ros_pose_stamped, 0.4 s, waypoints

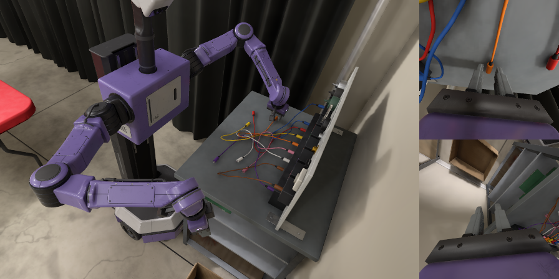R 543 -296 932, 20 21 -96, -72 70 0, 27. L 474 473 827, 2 43 -90, -100 4 0, 27. Base. Camera 700 -607 1674, -34 61 -72, 82 56 8
right_pose: {position: {x: 0.5430, y: -0.2961, z: 0.9316}, orientation: {x: -0.385, y: 0.911, z: 0.058, w: 0.136}}
right_gripper: {position: 0.0275}
left_pose: {position: {x: 0.4742, y: 0.4730, z: 0.8273}, orientation: {x: -0.676, y: 0.704, z: 0.151, w: 0.157}}
left_gripper: {position: 0.0270}
base: {forward: 0.0000, left: 0.0000, turn_left: 0.000}

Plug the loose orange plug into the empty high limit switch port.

right_pose: {position: {x: 0.5431, y: -0.2962, z: 0.9317}, orientation: {x: -0.389, y: 0.909, z: 0.060, w: 0.135}}
left_pose: {position: {x: 0.4741, y: 0.4725, z: 0.8171}, orientation: {x: -0.675, y: 0.705, z: 0.149, w: 0.158}}
base: {forward: -0.0001, left: 0.0000, turn_left: 0.000}
